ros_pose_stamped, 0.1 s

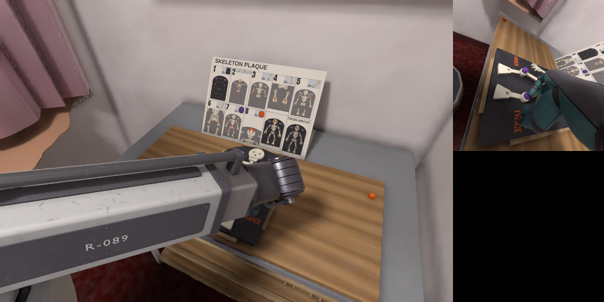R 522 -21 817, -1 0 -100, 17 98 -1, 6, tips 17 30 104, 18 66 104, 6 36 87, -9 31 78, -18 32 70. Base. Camera 228 -307 1382, 49 57 -66, 72 -69 -6
pose: {position: {x: 0.5220, y: -0.0207, z: 0.8175}, orientation: {x: -0.087, y: -0.996, z: 0.002, w: 0.004}}
gripper: {position: 0.0063}
thumb: {thumb_x: 0.0173, thumb_y: 0.0298, thumb_z: 0.1037}
index: {index_x: 0.0182, index_y: 0.0659, index_z: 0.1045}
middle: {middle_x: 0.0063, middle_y: 0.0364, middle_z: 0.0866}
ring: {ring_x: -0.0090, ring_y: 0.0315, ring_z: 0.0782}
little: {little_x: -0.0181, little_y: 0.0320, little_z: 0.0701}
base: {forward: 0.0000, left: 0.0000, turn_left: 0.000}

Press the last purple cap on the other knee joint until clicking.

pose: {position: {x: 0.5210, y: -0.0201, z: 0.8116}, orientation: {x: -0.087, y: -0.996, z: 0.003, w: 0.004}}
thumb: {thumb_x: 0.0172, thumb_y: 0.0301, thumb_z: 0.1037}
index: {index_x: 0.0181, index_y: 0.0656, index_z: 0.1044}
middle: {middle_x: 0.0063, middle_y: 0.0359, middle_z: 0.0863}
ring: {ring_x: -0.0086, ring_y: 0.0312, ring_z: 0.0767}
little: {little_x: -0.0177, little_y: 0.0324, little_z: 0.0709}
base: {forward: 0.0002, left: -0.0001, turn_left: 0.000}
